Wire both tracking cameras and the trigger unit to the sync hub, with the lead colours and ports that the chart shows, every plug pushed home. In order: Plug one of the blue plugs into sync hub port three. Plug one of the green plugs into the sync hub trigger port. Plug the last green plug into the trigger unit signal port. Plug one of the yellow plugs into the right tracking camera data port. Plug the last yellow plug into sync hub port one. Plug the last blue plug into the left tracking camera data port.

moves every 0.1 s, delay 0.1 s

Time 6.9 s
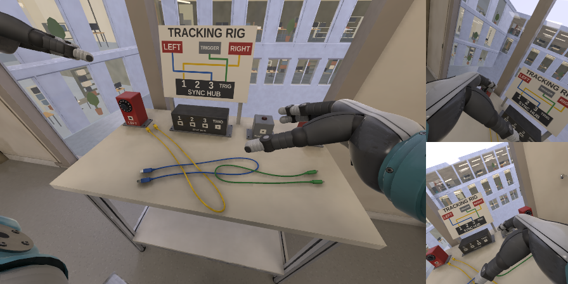C540 R525532300431544557564501577096t515488623i521606624m504606625e611529250 L438512332564543564571498429096t515512623i521394624m504394625e382550290 E527539

hold
E490503
E465509
E435517
E413523
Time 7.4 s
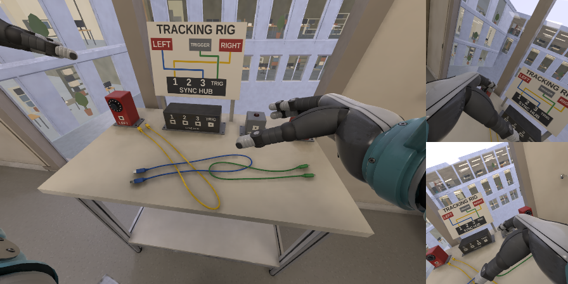C541 R519531301426544551557501582096t515488623i521606624m504606625e609528260 L429512327559543569576498436096t515512623i521394624m504394625e377549280 E522540

E412524
E433518
hold
hold
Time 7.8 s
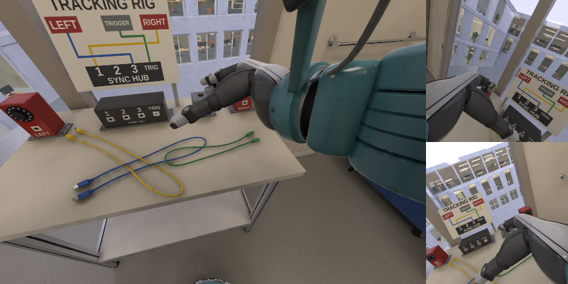C546 R494530303413544523526501597096t515488623i521606624m504606625e593527295 L401510297532543585594498465096t515512623i521394624m504394625e368547236 E502545

hold
hold
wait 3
R500498500 L500498500
R500493499e499497499 L500493499e500494500
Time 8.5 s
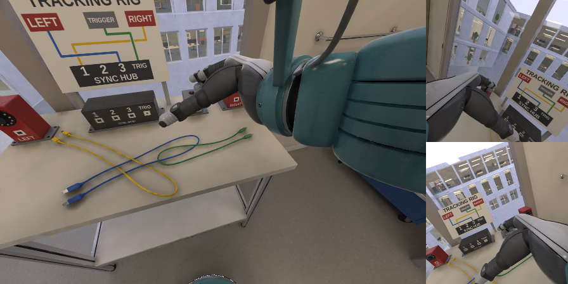C547 R491529303413544520523501597096t515488623i521606624m504606625e591526298 L399510294529543586595498468096t515512623i521394624m504394625e368547231 E500546

R500486498e499493497 L500486498e500488499
R500480498501500500500e500488494 L500480497501500500500e500482497
R500475499e501483493 L500476498e500476495
R500475500e501482493 L500475500e500473494
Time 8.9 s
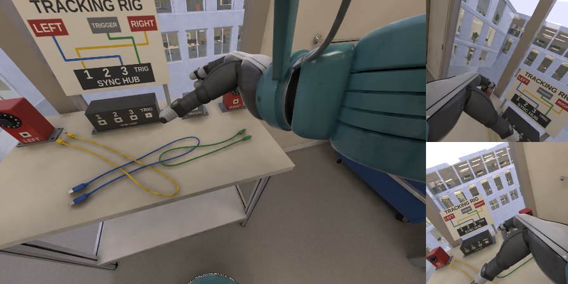C547 R491529305413544520523500597096t515488623i521606624m504606625e590528299 L399509295529542586595498468096t515512623i521394624m504394625e368547233 E500546

R500476500e501482493 L500476500e500474494
R500478500e502483493 L500478500e500477495
R500479500e502483493 L500479500e500478495
R500479500e502483493 L500478500e500477495
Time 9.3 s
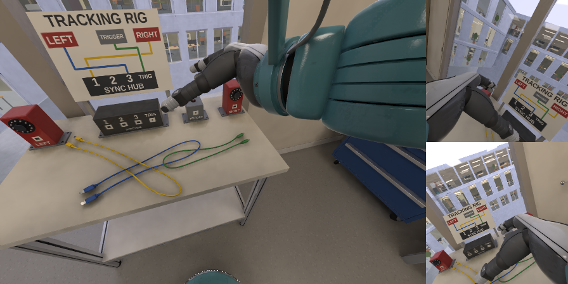C547 R491527309413544520523500597096t515488623i521606624m504606625e591530300 L399508299529542586595498468096t515512623i521394624m504394625e367545234 E500546

R500479500e502482493 L500479500e500477495
R500479501e502482494 L500479501e500477495
R500481501e501485495 L500482501e500480496
R501483501e501486495 L500483501e500482497
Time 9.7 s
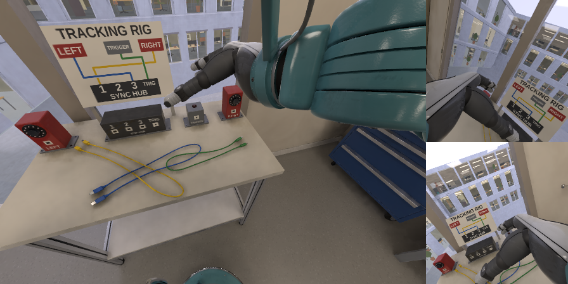C547 R491527313413544520523500597096t515488623i521606624m504606625e592531301 L399508303529542586595498468096t515512623i521394624m504394625e367543236 E500546

R500484500e501487495 L500484501e500483497
R500482501e501485495 L500481500500500500500e500480496
R500482501e501485495 L500482500e500480497
R500487501499500500500e501489496 L500487501e501486499
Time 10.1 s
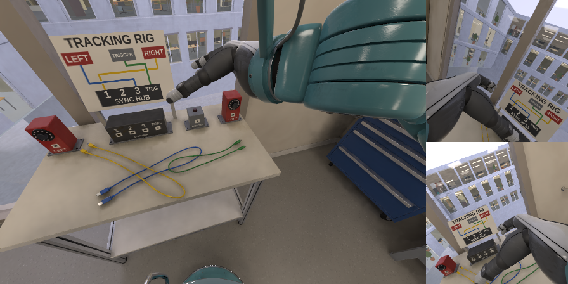C547 R491528316413544520523500597096t515488623i521606624m504606625e592533301 L399508306529542586595498468096t515512623i521394624m504394625e368544237 E500546

R500494501e500495497 L500494502e501494502
Re500500499 Le501499502
hold
hold
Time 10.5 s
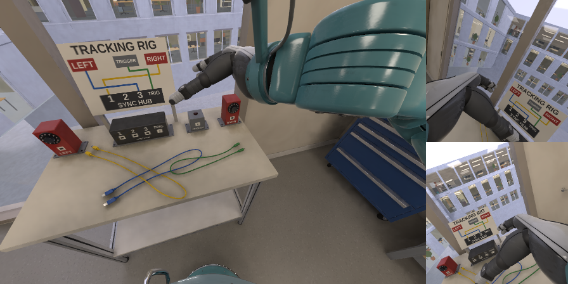C547 R491531318413544520523501597096t515488623i521606624m504606625e592536302 L399510308529542586595498468096t515512623i521394624m504394625e368547239 E500546

L500499500
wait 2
Ri501500500
Ri502500500m501500500
Rm502500500
Rm502500500
hold
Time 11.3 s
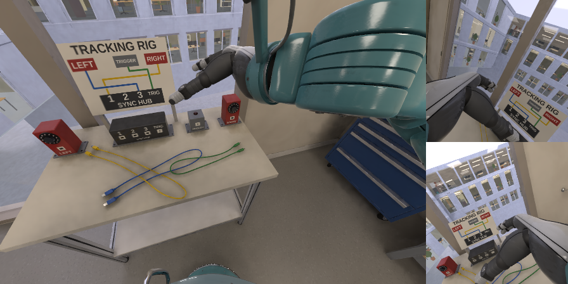C547 R491530318413544520523501597096t515488623i523605624m506606625e592536302 L399510308529542586595498468096t515512623i521394624m504394625e368547239 E500546

Ri501500500 L500500500499500500500
hold
Ri501498501
R501502500495500502500t500505501i500491501m500494500 L500502501498503496500
R502506501488501504500t500511501i500486501m500488500 L501506503495507491500
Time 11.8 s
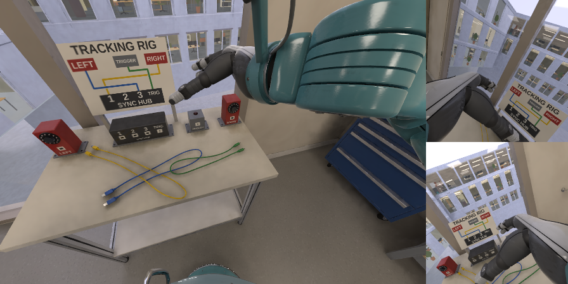C547 R491530318412544519523502597096t515488623i524605625m506606625e592536302 L399510308530543585595497468096t515512623i521394624m504394625e368547239 E500546

R503509501483501506500t500512501i500488500m500488500 L501509504493510487500
R503509501482501507500t500513500i500490499m500488500 L501510504492511486500
R503509500482501506500t500512500i500489500m500488500 L502510504492512486500
R503509500481501506500t500512500i500488500m500488500 L502509504492512486500
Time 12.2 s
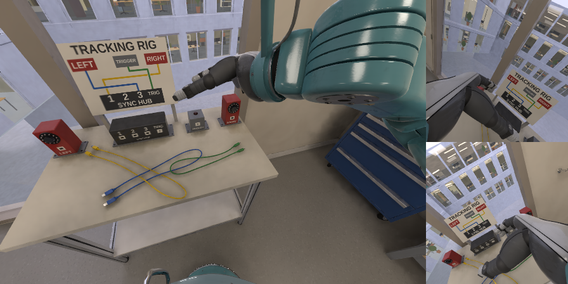C547 R492533318409541512523524594076t515501624i524590625m506593625e593540301 L400514309548544576588479457096t515512623i521394624m504394625e368550241 E500546

R503510501481501506500t500513500i500487500m500488500 L501510505492511486500
R503510501482501506500t500511500i500488500m500488500 L501510505492511487500e501505499
R503510500482502506500t500510500i500490500m500488500 L502510505492511487500e500505496
R503510500482502506500t500509500i500495500m500493500 L502510504492511486500
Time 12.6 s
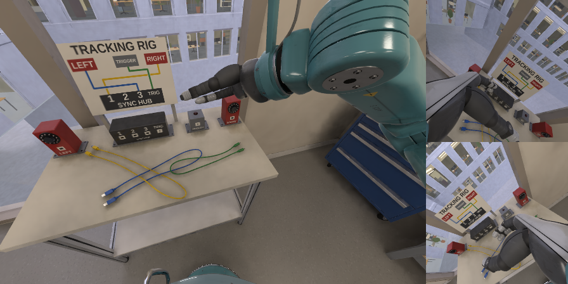C547 R493538317406533501521554581043t515517624i524573625m506576625e595546300 L401519311571539559570453446096t515512623i521394624m504394625e369554241 E500546

R503510500482501506500t500504500i500497500m500495500 L502511504492511486500
R503510500482501507500t500503500m500497500 L501511505492511486500
R503510500482501507500t500500499m500499500 L502511505492511487500
R503510500482501506500t500507499i499496500m500496499 L502511505492510487500
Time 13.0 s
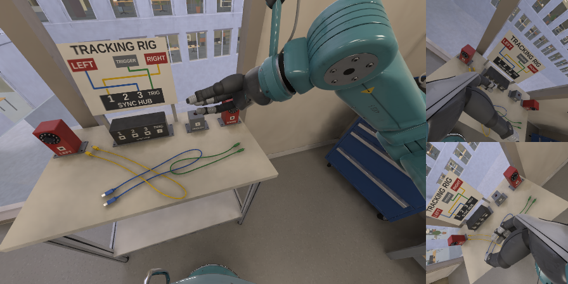C547 R494541317403525496517574565032t515523624i524569625m506570625e597550299 L403522312585529544551436443096t515512623i521394624m504394625e370557243 E500546

R503510500482501506500t500502500i500499500m500499500 L503511505492511486500
R503510500482501506500t500505499i500498499m500497499 L503512505492511486500e500502498
R503510500482501506500t500499500i500502500m500501500 L503512505492511486500e499499496
R503510499482501507500 L502511504492511487500
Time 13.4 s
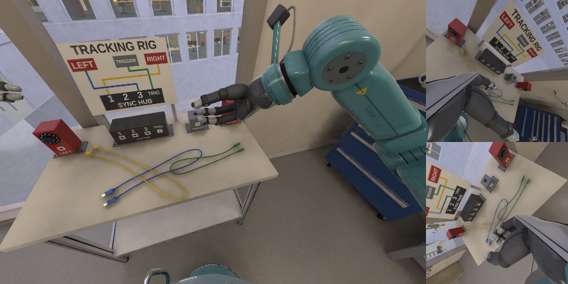C547 R496546317401513492509592539025t515527624i524567625m506567625e599557296 L405527313596512524524420446096t515512623i521394624m504394625e370558243 E500546

R503510500482501507500t500498501 L503511504493510486500
R503511500482502506500 L504512504492508485500
R503510499482502506500 L504513505492508484500
R503510499482502506500 L503512504492508484500
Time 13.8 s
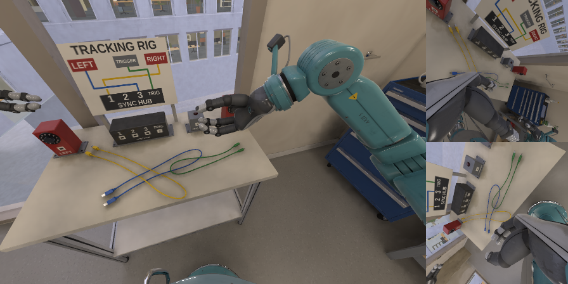C547 R497549317400503492502599516028t515525624i523569625m506568625e600562294 L406531315599495511501412452096t515512623i521394624m504394625e371560245 E500546

R502510499482502506500 L504512504492508485500
R502510499482502506500 L504512504492507485500
R503510499482502506500 L504512504492507484500
R503510499482502507500 L505512503492508484500
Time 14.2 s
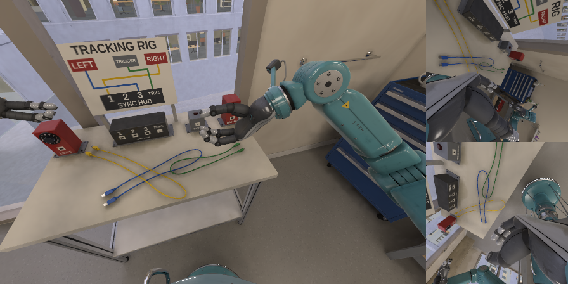C547 R498553316400492496493599488029t515525624i523569625m506569625e601568291 L407535316596472501474410464096t515512623i521394624m504394625e374566248 E500546

R503510499482503507500 L505512503492508484500
R503510499482502506500 L505512504492507484500
R502510498482502506500 L505512504492506484500
R502510498482502506500 L506512503491505485500
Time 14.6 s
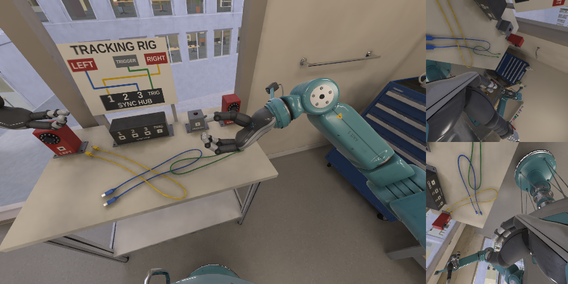C547 R499558316402482504482590459029t515525624i523569625m506569625e602576286 L409540318584446495447418481096t515512623i521394624m504394625e380575253 E500546

R503510498482502506500 L506512502489504485500
R503509498482502506500 L505512502488503485500
R502509498482503506500 L505511501488502485500
R502509499482503507500 L506511501488502485500
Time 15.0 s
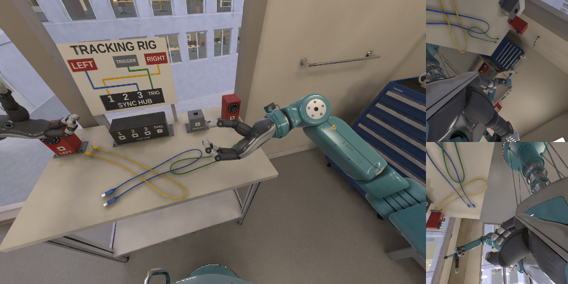C547 R501562316404476513473573437029t515525624i523569625m506569625e603582281 L411544319570428501428430497096t515512623i521394624m504394625e384583251 E500546

R502510498482503506500 L506511502488502485500
R502510498482504506500 L506511502488502485500
R503509498482504506500 L505510501488502485500
R503509498483505506500 L505510501488501485500
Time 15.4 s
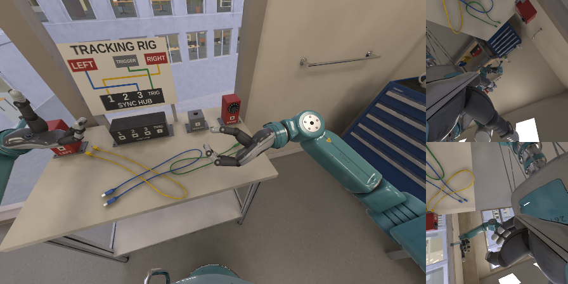C547 R502566316407472526463551422029t515525624i523569625m506569625e604587274 L413549320552415514414449510096t515512623i521394624m504394625e389591247 E500546

R502509498483505505500 L506510502488501485500
R502509498482504505500 L506511502488502485500
R502508498482504506500 L506511501488502485500
R502508497482505506500 L506510501488502485500
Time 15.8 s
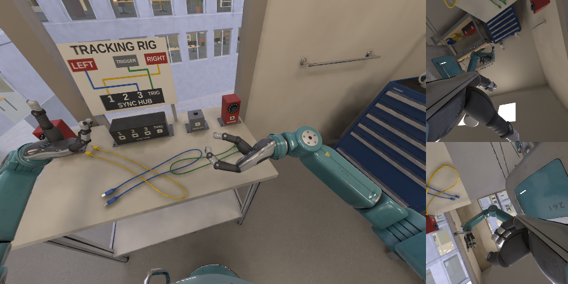C547 R503569315411474538456529415029t515525624i523569625m506569625e605591270 L414552321534410527406470518096t515512623i521394624m504394625e394596243 E500546

R502508497482505506500 L506509501488502485500
R503509498482505505500 L506509502488502485500
R502509498482504505500 L506509502488502485500
R502508498483504506500 L506509501488502485500
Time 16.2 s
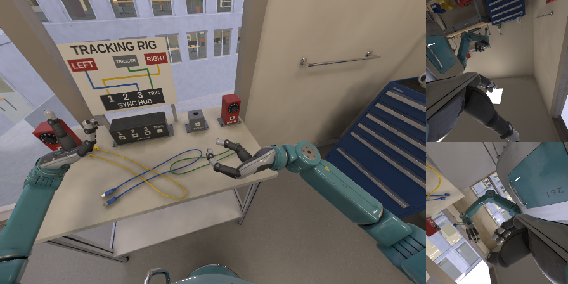C547 R504573315417480552447498415029t515525624i523569625m506569625e606595261 L416557323512411545403499525096t515512623i521394624m504394625e402603236 E500546

R502508498483505506500 L506509501488502485500
R502508498482505506500 L506509501488502485500
R503508498482505506500 L506508501488502485500
R503508499482504505500 L506508502487502486500
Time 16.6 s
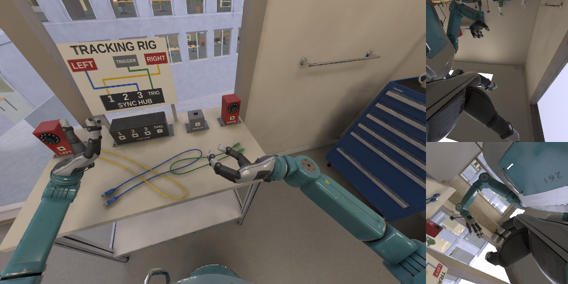C547 R505577315422487561443474422029t515525624i523569625m506569625e606597256 L418561324496419558406523525096t515512623i521394624m504394625e407607231 E500546

R502508499482504505500 L506508502487502487500
R502507498482505506500 L505508501486503487500
R502507498483505506500 L505507501485503488500
R502508498483505505500 L505507501485503489500
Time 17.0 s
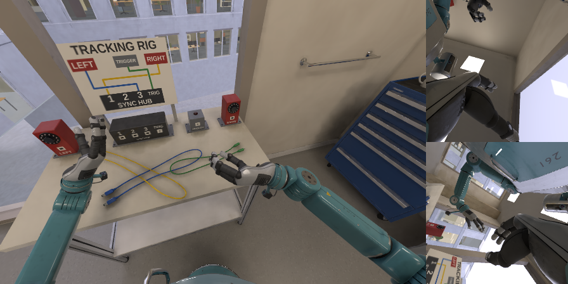C547 R506580314427499568441450436029t515525624i523569625m506569625e607599249 L420565325482434573414547521096t515512623i521394624m504394625e412609223 E500546

R502508499482505505500 L504507502485503488500
R502508499482505505500 L504507502485503488500
R502507499483506506500 L505507502485503488500
R503507499483506506500 L505507502485503488500
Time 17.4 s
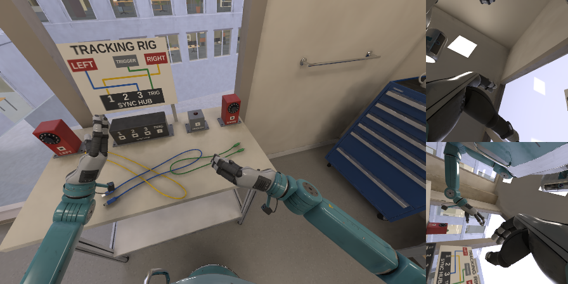C547 R508584314432513572442431457029t515525624i523569625m506569625e608600244 L421568327476456587425565512096t515512623i521394624m504394625e415609216 E500546

R503507499482505505500 L504507502485503488500
R502508500482505505500 L504507502485503488500
R501505500487504504500 L503505502489503491500
R501502499
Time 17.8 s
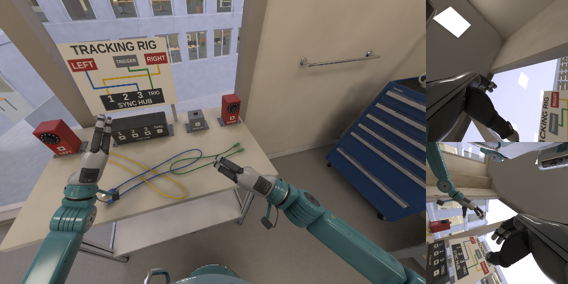C547 R509588314436527572445418482029t515525624i523569625m506569625e608601239 L423573328474482595439579499096t515512623i521394624m504394625e417608211 E500546

hold
hold
R500501500499501501500 L500500500499500500500
R501503500492503502500 L501502501493501497500
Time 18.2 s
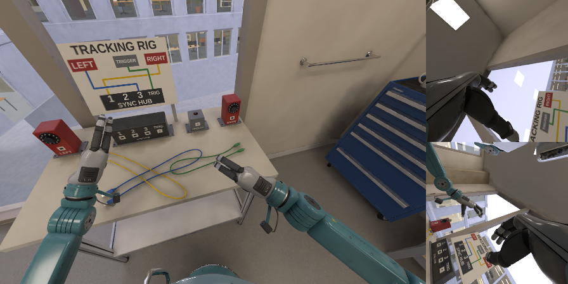C547 R509589313437530571446417487029t515525624i523569625m506569625e608601238 L424573328475486596442581496096t515512623i521394624m504394625e417608210 E500546

R502506500486504504500 L503505503487502493500
R502507500483505505500 L504506503483503492500
R502507500482505506500 L504506503482504493500
R503508500482505506500 L503506503482504493500
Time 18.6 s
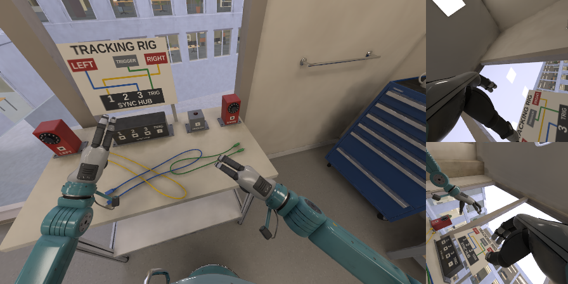C547 R510591313439539569450413505029t515525624i523569625m506569625e608601236 L425576329477505597448584484096t515512623i521394624m504394625e416607209 E500546

R503508500482506505500 L503507504482503492500
R503507500482506505500 L503506504483503493500
R503507500483506505500 L503506504483503493500
R503508500483506505500 L503506505482504493500
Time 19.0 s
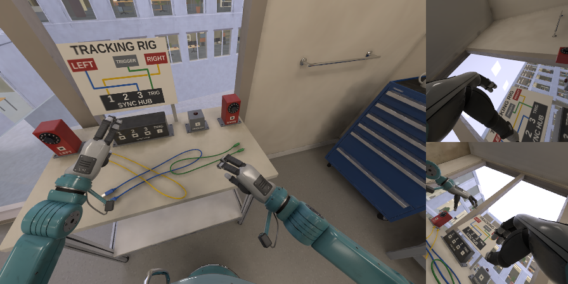C547 R511595313440552561459415533029t515525624i523569625m506569625e607601234 L426580331484532593456583464096t515512623i521394624m504394625e411605210 E500546

R503508500482506505500 L503507505482504493500e486497517
R503508501482506505500 L502507505482503493500e487497519
R503508501483506505500e498502502 L503507505482503493500
R502507501483506505500 L503506505482503493500
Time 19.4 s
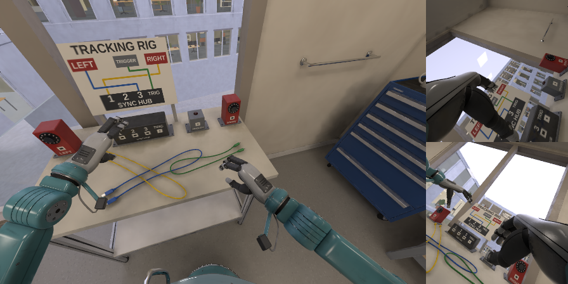C547 R513600313441564550470426560029t515525624i523569625m506569625e606603233 L428584333495560580464573443096t515512623i521394624m504394625e402603219 E500546

R502508501483506505500 L503507506482503492500
R503508501482506505500 L503507506483504492500
R504508500482506505500 L502507505484504493500
R503508501483506505500 L501504503490502496500
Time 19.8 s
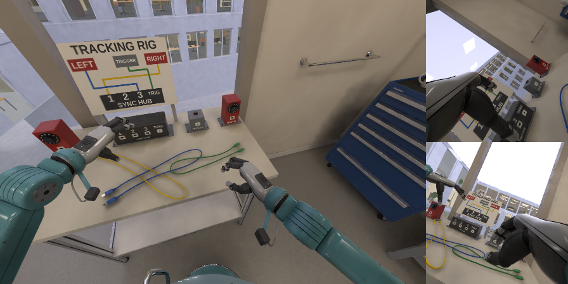C547 R514603313440571537482443580029t515525624i523569625m506569625e604604234 L430588334507578562468560427096t515512623i521394624m504394625e395598229 E500546

R503509501483506505500 L500501501496500499500
R504509501482506505500 L500500500
R504508501482506505500
R503508501482506505500
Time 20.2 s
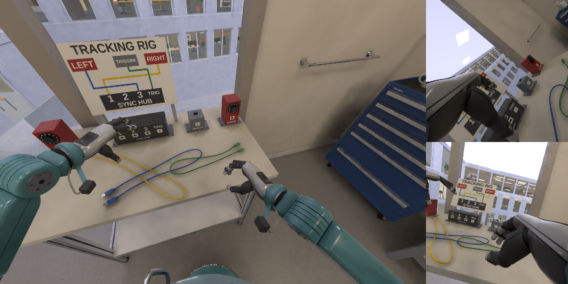C547 R515607313437574523493466594029t515525624i523569625m506569625e601605236 L430589335509582556469556423096t515512623i521394624m504394625e394598231 E500546

R503509501483506505500
R504509501483506505500
R504508500484506504500e497500508
R502505500490504503500
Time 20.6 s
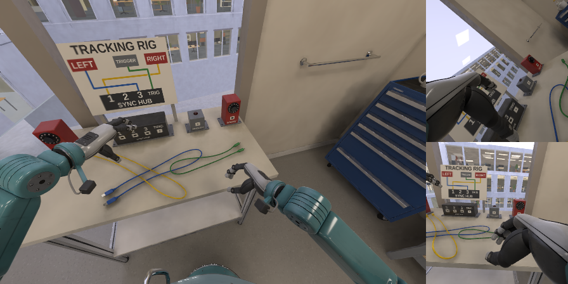C547 R516610312433574511502488599029t515525624i523569625m506569625e599606238 L430589335509582557469556423096t515512623i521394624m504394625e394598231 E500546

R500502500496501501500
R500501500
hold
B500501501
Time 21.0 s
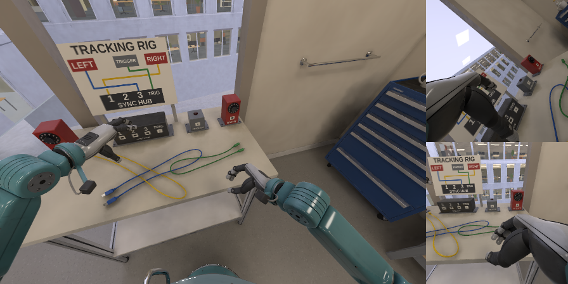C547 R517612312432573506506498600029t515525624i523569625m506569625e599606240 L430589335509582557469556423096t515512623i521394624m504394625e394598231 E500546

B502505507
B506513519
B510523533
B514533545
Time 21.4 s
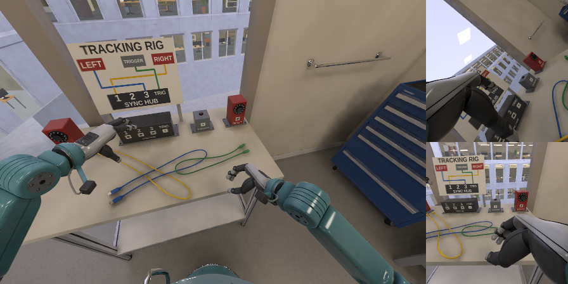C547 R516612312432573506506497600029t515525624i523569625m506569625e598606240 L430588335509582557469556423096t515512623i521394624m504394625e393598231 E500546

B517540555
B518546563
B519549569
B520551572
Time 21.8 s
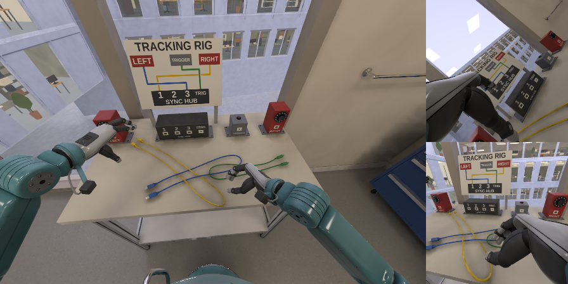C547 R517612312432573506506498600029t515525624i523569625m506569625e602606236 L430589335509582557469556423096t515512623i521394624m504394625e397598232 E500546

B520552572
B519550569
B518545564
B516540556
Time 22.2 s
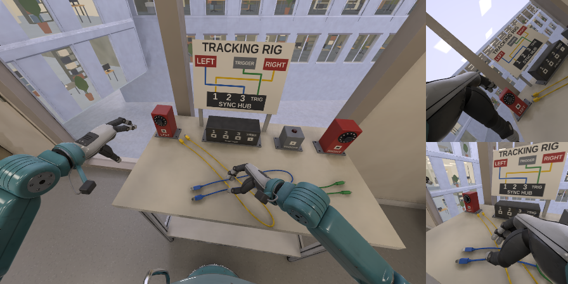C547 R517612312432573506506498600029t515525624i523569625m506569625e599606239 L430589335510582557469556424096t515512623i521394624m504394625e395598231 E500546

B513533546
B510524534
B507515521
B503506509
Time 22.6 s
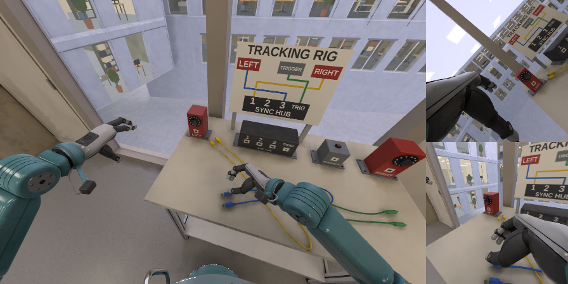C547 R517612312432573506506498600029t515525624i523569625m506569625e599606240 L430589335510582557469556424096t515512623i521394624m504394625e395598231 E500546

hold
hold
hold
hold
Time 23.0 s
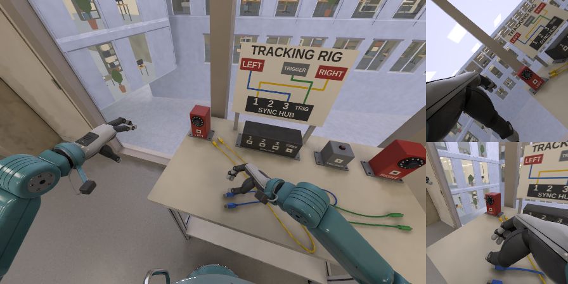C547 R517612312432573506506497600029t515525624i523569625m506569625e599606240 L430589335509582557469556424096t515512623i521394624m504394625e394598231 E500546

hold
hold
R513507497500497493500
R525514493499493486500
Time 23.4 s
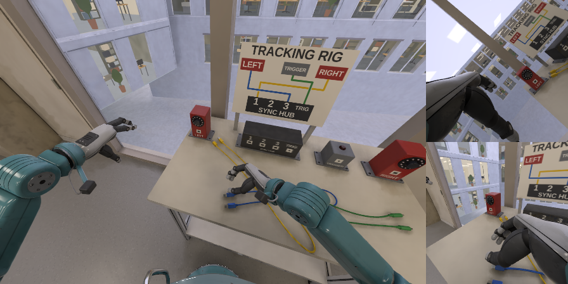C547 R519613312435576505504497600029t515525624i523569625m506569625e601605240 L430589335509582557469556424096t515512623i521394624m504394625e394598231 E500546

R530517492499491483500
R528519492499491483500
R519522493499492484500
R510523494499493486500
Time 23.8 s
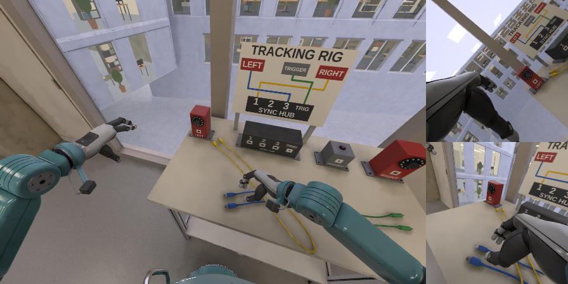C547 R530621308453588498492498600029t515525624i523569625m506569625e610599241 L430589335509582557469556424096t515512623i521394624m504394625e394598231 E500546

R504515497500496491500
hold
hold
hold
R483503498
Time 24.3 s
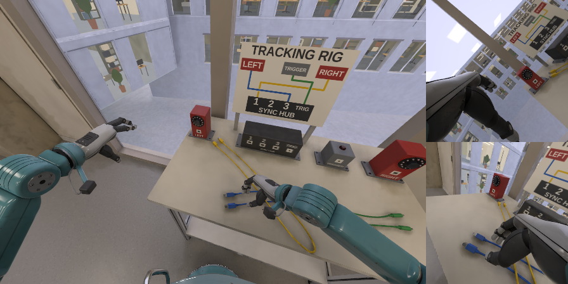C547 R532626307463593496487500599029t515525624i523569625m506569625e611598242 L430589335509582557469556423096t515512623i521394624m504394625e394598231 E500546

R469507496
R470515497500501500500
R481522498
R491522498499501500500
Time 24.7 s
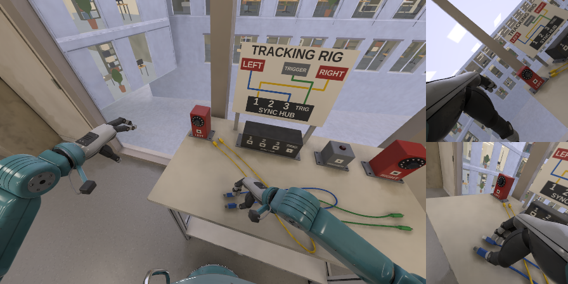C547 R523630306463593496488500599029t515525624i523569625m506569625e602604243 L430589335509582557469556423096t515512623i521394624m504394625e394598231 E500546

R496518499
R498514500
R499510500
R500507499
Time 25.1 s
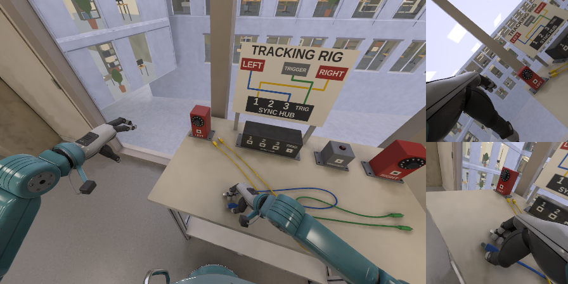C547 R520637306463593496488500599028t515525624i523569625m506567624e599606240 L430589335509582557469556424096t515512623i521394624m504394625e394598231 E500546

Rm500501501
Rm500502502
hold
Rm500503502
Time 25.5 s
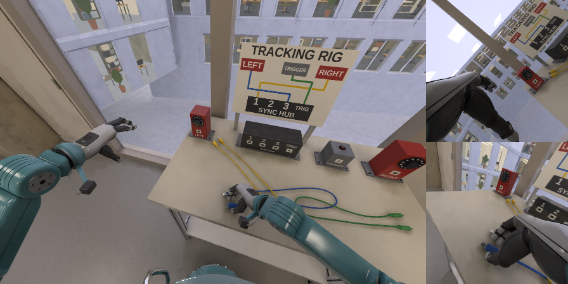C547 R520638306463593497489498599028t515525624i523569625m507566624e599606240 L430589335509582557469556424096t515512623i521394624m504394625e394598231 E500546

hold
Rt500503500i500497500m500499501
Rt500505500i500495500m500496501
Rt500505500
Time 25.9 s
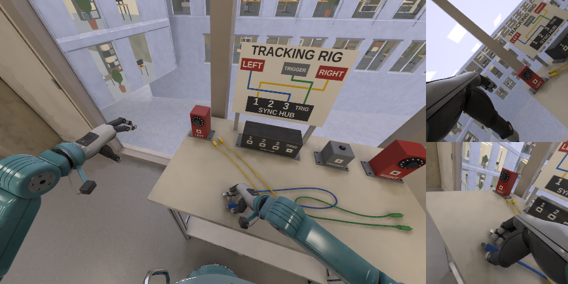C547 R520638306463593497489499599025t515526624i523567625m507565625e599606239 L430589335509582557469556424096t515512623i521394624m504394625e394598231 E500546

Rt500505500i500495500m500496501
Rt500499500i500495500m500501500
Ri500495500
Ri500495500
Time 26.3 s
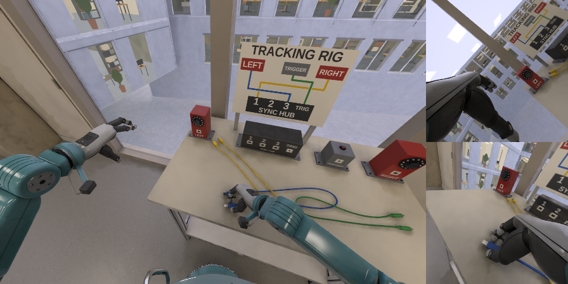C547 R520639306463593496489500599016t515530625i523562625m507561625e599606239 L430589335509582557469556423096t515512623i521394624m504394625e394598231 E500546

Ri500495500
Ri500495500
Ri500494500
Rt500505499i500498499m499500500
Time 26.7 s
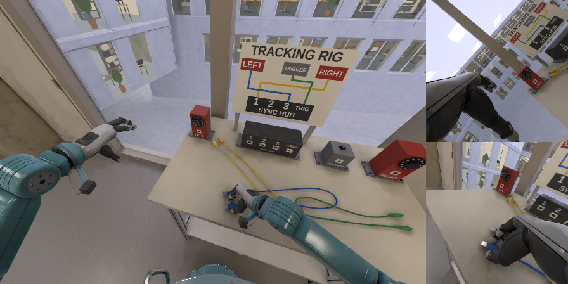C547 R520639306463593496489500599017t515528625i524557626m507562625e599606240 L430589335509582557469556424096t515512623i521394624m504394625e394598231 E500546

Rt501511497i499497498m499497499
Rt501517495i499495497m499494498
Rt502516496i498493497m500494498
Rt501513496i498491496
